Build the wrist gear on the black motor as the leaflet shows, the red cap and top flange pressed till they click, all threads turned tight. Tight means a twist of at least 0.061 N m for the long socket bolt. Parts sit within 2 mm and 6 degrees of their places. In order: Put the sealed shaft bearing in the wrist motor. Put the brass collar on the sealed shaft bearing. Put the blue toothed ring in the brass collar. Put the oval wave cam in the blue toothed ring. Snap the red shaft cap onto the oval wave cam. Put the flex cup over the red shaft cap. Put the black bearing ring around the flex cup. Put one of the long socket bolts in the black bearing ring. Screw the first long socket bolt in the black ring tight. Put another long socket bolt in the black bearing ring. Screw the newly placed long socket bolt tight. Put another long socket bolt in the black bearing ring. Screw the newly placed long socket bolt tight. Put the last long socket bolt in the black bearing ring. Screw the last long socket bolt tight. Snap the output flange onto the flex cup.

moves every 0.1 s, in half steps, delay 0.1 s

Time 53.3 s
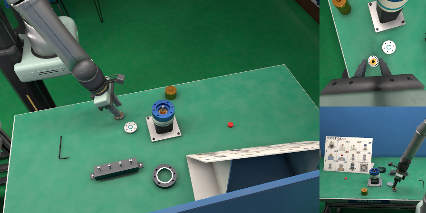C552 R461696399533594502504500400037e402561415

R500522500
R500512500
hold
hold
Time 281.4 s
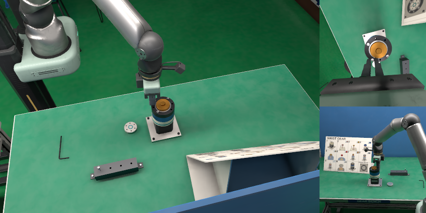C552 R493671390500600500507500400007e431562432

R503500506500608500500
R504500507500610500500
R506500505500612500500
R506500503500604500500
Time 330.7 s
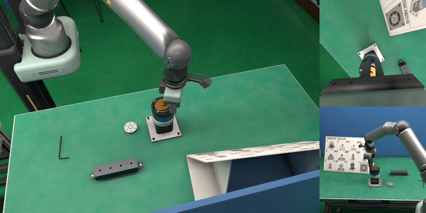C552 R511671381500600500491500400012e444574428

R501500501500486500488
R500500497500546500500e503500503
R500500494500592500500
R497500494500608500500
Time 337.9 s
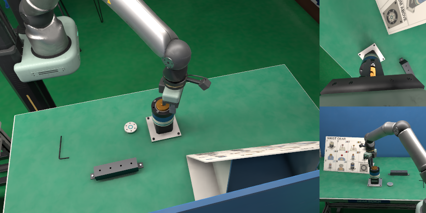C552 R511671380500600501453500412007e445574430

R496500496500610500500
R494500497500602500500
R496500499499564501500
R500500500499514501510
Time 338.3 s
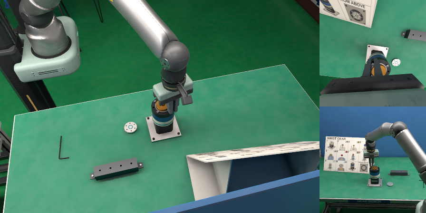C552 R510671380500600500407500462007e448574434

R503500503500454500505
R503500503500408500500e481498474
R503500503500392500500
R504498504500390500500
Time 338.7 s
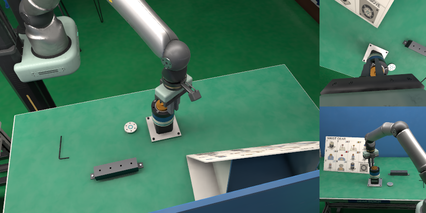C552 R510671380500600500434500425012e446574431

R503500508500390500500
R502500507500396500500
R500500503500436500500
R500500500500486500488
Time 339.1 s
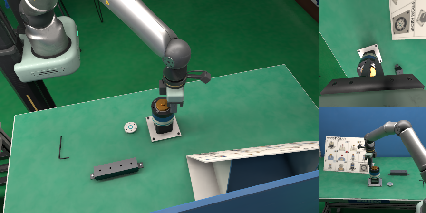C552 R511671382500600500506500400012e442574427

R501500499500544500500
R500500494500592500500
R498500493500610500500
R497500494500610500500
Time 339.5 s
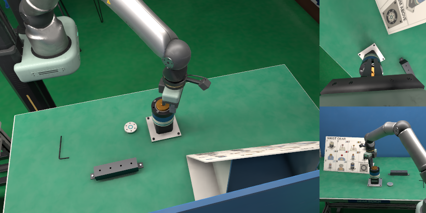C552 R511671381500600500463500407007e444574428

R496500496500610500500
R496500496500604500500
R497500497500564500500
R500500500500512500510
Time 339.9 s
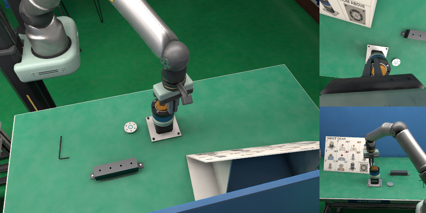C552 R510671380500600500408500460007e448574433

R503500503500456500505
R504500504500410500500
R506500505500392500500
R504500507500388500500
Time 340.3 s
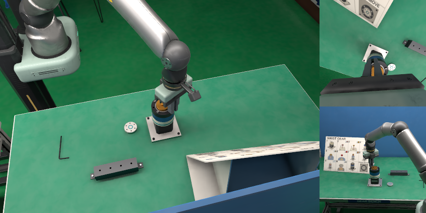C552 R510671380500600500433500425007e446574432

R503500508500388500500
R500500506500396500500
R500500503500438500500
R500500500500480500500
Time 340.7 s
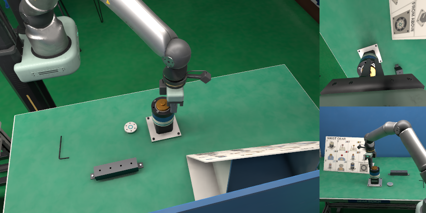C552 R511671382500600500506500400012e443574427

hold
hold
R500500497500548500488
R500500494500596500500
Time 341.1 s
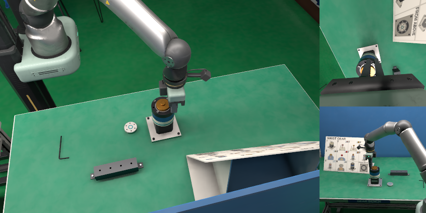C552 R511671381500600500504500400012e442574427

R500500494500610500500
R497500494500610500500e513500515
R496500496500610500500
R496500496500604500500
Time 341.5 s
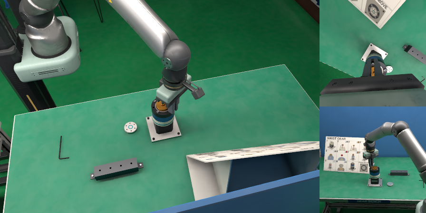C552 R510671380500600500428500431007e446574431

R497498497500564500500
R500498500500514500510
R503498500500454500505
R504500504500408500500
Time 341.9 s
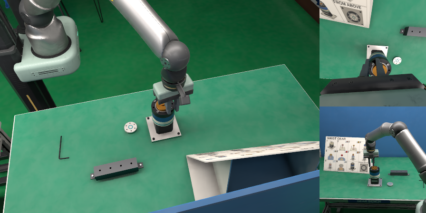C552 R510671380500600500410500457017e448574433

R504502504500392500500
R503500506500390500500
R503500506500388500500
R502500507500396500500
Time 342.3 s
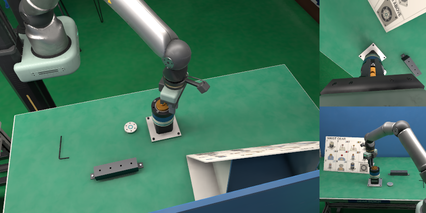C552 R511671381500600500471500404012e445574429

R502500504500436500500
R500500500500488500488
R500500497500546500500
R498500496500590500500
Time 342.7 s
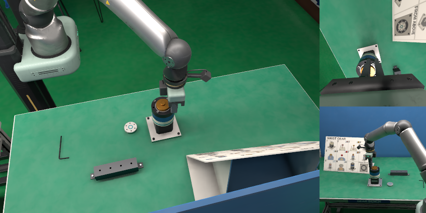C552 R511671381500600500502500400007e443574426

R497500494500608500500
R497500494500612500500
R496500496500612500500
R494500497500602500500
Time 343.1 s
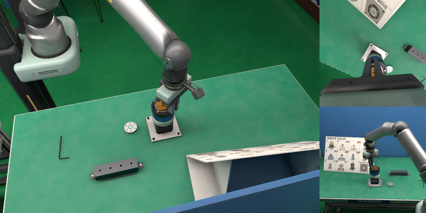C552 R510671380500600500421500439007e447574432

R496500499500562500500
R500500500500514500510
R503500503500456500505
R504500504500410500500
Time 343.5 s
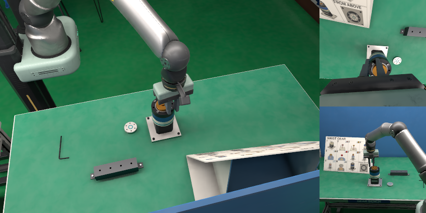C552 R510671380500600500410500457017e448574434

R503500503500390500500
R504498504500388500500e478498471
R503498506500390500500
R500500506500398500500
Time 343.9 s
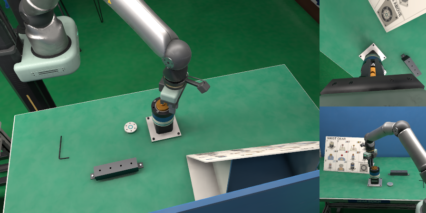C552 R511671381500600500471500404012e445574429

R500500506500436500500
R500500500500486500488
R500500497500546500500
R500500494500592500500
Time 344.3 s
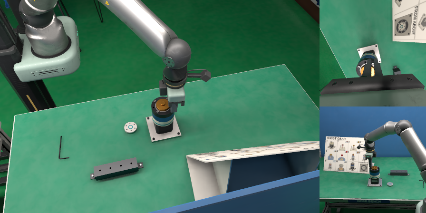C552 R511671381500600500502500400007e442574426

R497500494500608500500
R497500494500610500500
R496500496500612500500
R496500496500604500500
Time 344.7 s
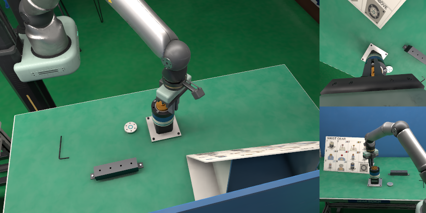C552 R510671380500600500428500431007e446574430

R496500499500564500500
R500500500500512500510
R503500503500454500505
R504500504500410500500
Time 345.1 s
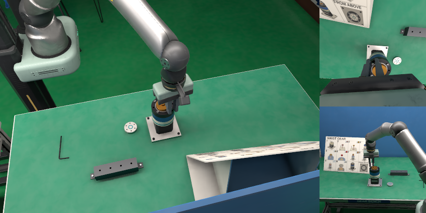C552 R510671380500600500410500456017e448574433

R503500503500392500500
R504500504500388500500
R503500506500388500500
R502500507500398500500
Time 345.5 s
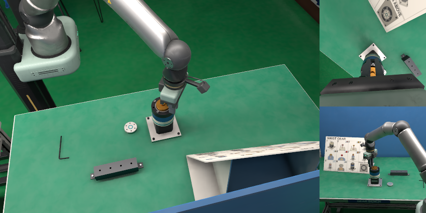C552 R511671381500600500471500404012e445574429

R500500503500438500500
R500500500500486500488
R500500497500544500500
R498500496500592500500
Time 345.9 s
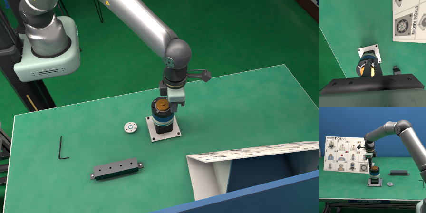C552 R511671381500600500503500400007e443574426

R497500494500610500500
R497500494500612500500
R496500496499610501500
R494500497499602501500
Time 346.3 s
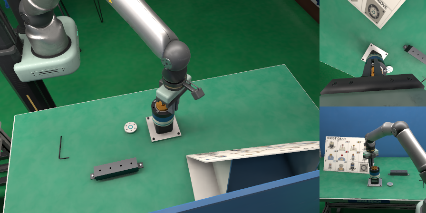C552 R510671380500600500428500431007e446574431

R496500499500564500500
R500500500500514500510e497500497
R503500503500456500505
R504500504500408500500
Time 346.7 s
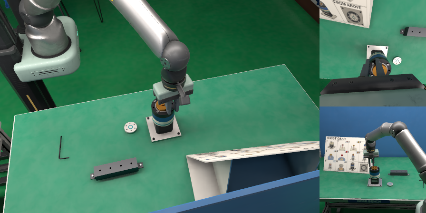C552 R510671380500600500410500457017e448574433

R504500504500390500500
R504498504500388500500
R503498506500390500500
R502500507500398500500
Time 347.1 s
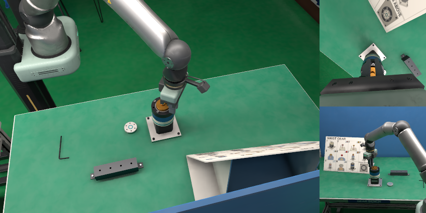C552 R511671381500600500481500402012e444574428

R500500503500436500500
R500500500500486500488
R500500497500546500500
R500500494500592500500
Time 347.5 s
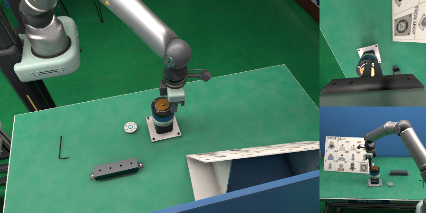C552 R511671381500600500502500400007e442574426

R497500494500608500500
R497500494500612500500
R496500496500612500500
R496500496500602500500
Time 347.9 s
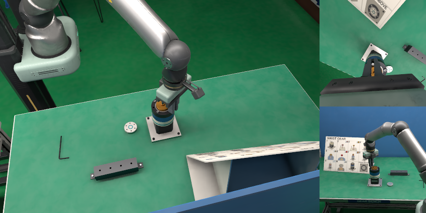C552 R510671380500600500428500431007e446574431

R497500497500562500500
R499500499500520500500
R500500500
hold
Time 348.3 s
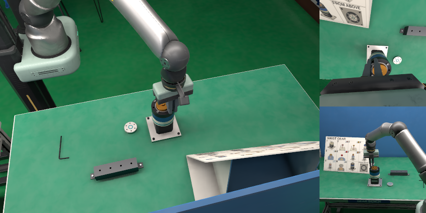C552 R510671380500600500407500463007e448574434

R500500500500492500510
R503500503500452500505
R504500504500410500500
R504500504500394500500
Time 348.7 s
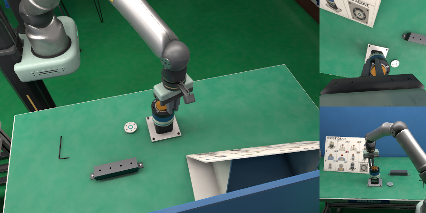C552 R510671380500600500420500440012e447574433

R504500504500390500500
R503500506500388500500
R502500507500396500500e479498475
R500500506500438500500
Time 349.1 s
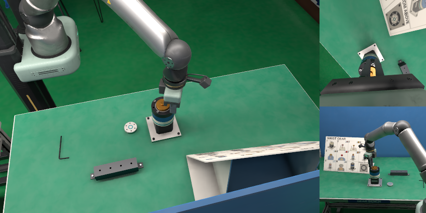C552 R511671381500600500492500400012e444574428

R500500500500488500488
R501500499500544500500
R500500494500590500500
R497500494500610500500
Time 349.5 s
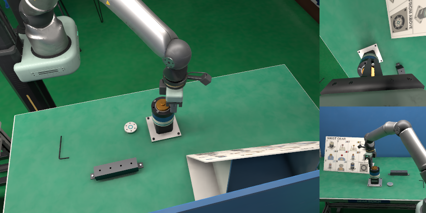C552 R511671381500600500484500401007e443574427

R497500494500612500500
R496500496500610500500
R494500497500602500500
R496500499499564501500
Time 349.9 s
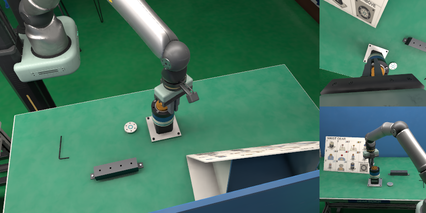C552 R510671380500600500415500447007e447574432

R500500500499514501510
R503500503500456500505
R504500504500408500500
R504500504500390500500
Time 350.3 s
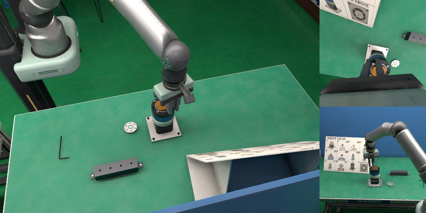C552 R510671380500600500419500441012e447574433

R504500504500390500500
R503498506500390500500
R500498506500396500500
R499500504500436500500
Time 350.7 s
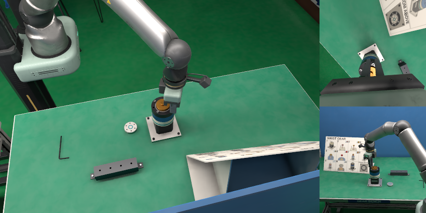C552 R511671381500600500491500400012e444574428

R500500500500488500488
R500500497500546500500
R500500494500590500500
R497500494500608500500
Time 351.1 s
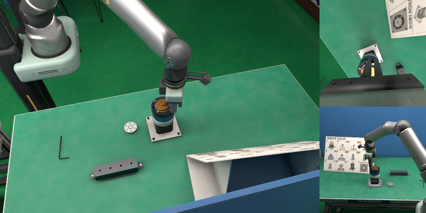C552 R511671381500600500484500401007e443573427

R497500494500612500500
R496500496500612500500
R496500496500602500500e510502515
R497500497500562500500
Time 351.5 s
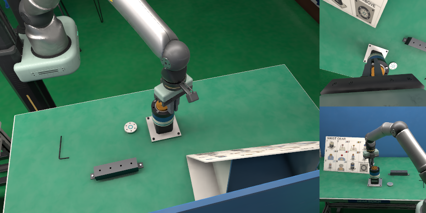C552 R510671380500600500415500447007e447574432

R500500500500514500510
R503500503500456500505
R504500504500410500500
R503500503500392500500
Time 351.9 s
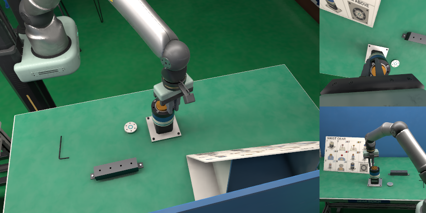C552 R510671380500600500419500441012e447574433

R504500504500388500500
R503500506500388500500
R502500507500396500500
R500500506500438500500
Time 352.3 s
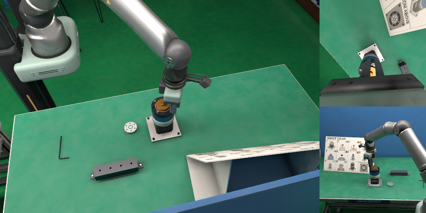C552 R511671381500600500491500400012e444574428

R500500500500488500488
R500500497500544500500
R500500494500590500500
R497500494500608500500
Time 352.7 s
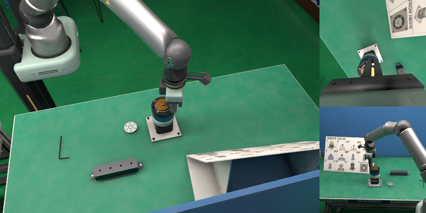C552 R511671381500600500484500401007e443574427

R497500494500612500500
R496500496500612500500
R494500497500604500500
R496500499500562500500
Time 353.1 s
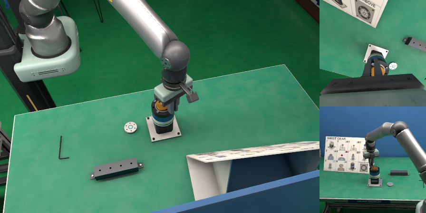C552 R510671380500600500415500447007e447574432

R500500500499512501510
R503500503500456500505
R504500504500410500500
R503500503500392500500
